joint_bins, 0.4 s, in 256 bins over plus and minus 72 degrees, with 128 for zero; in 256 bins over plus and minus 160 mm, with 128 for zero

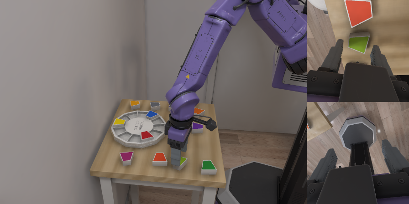R joints 141 31 71 116 102 99 -136, 355 -55 293, 0 0 -100, 0 -100 0, 94. L joints 140 16 -39 110 35 -38 -52, 367 517 49, 0 0 -100, 1 -100 0, 58. Torso joints 696. Camera 204 1088 606, 34 -78 -52, -92 -40 -1

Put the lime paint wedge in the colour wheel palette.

128 128 128 128 128 128 128 255 125 131 130 127 127 132 126 157 128
